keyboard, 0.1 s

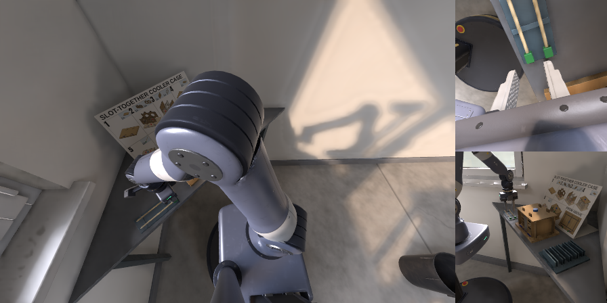R -224 610 187, 1 100 0, -67 1 74, 38. Base. Camera 1486, 0 84 54, 100 0 0

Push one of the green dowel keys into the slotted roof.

-
